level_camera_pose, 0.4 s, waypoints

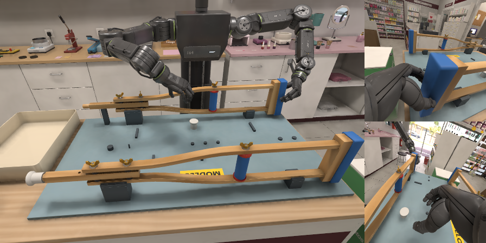R -11 348 699, 7 93 37, 98 0 -19, 50, tips 13 8 104, 18 71 105, 3 71 105, -10 71 102, -22 69 93. L 457 436 853, -74 67 -5, -8 -2 100, 39, tips 10 -11 105, 22 -62 105, 8 -63 106, -8 -36 47, -19 -35 42. Base. Camera 551, -1 55 83, 100 1 0
R497587425507593537598500481050t500500500i500500500m500500500r500500500l500500500 L614609463426567495492498600039t500500500i500500500m500500500r500500500l500500500 B500500500

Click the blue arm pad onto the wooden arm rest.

Rl499503499 L614609463426567495491498600026t506469492i497512497m496517495r500500501l501501501
